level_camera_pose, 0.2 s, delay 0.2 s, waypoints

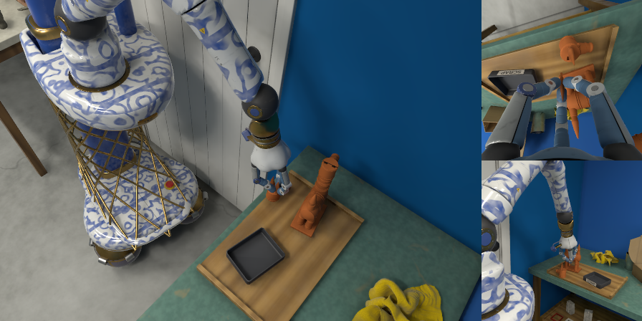R 118 774 494, 23 95 -19, 97 -21 12, 7, tips 0 -10 147, 10 5 147, -12 7 147. Camera 883, 3 80 59, 100 -4 0
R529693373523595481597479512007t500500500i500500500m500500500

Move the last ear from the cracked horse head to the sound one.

R529699374521596480598480507000t500504499i495498497m506496497
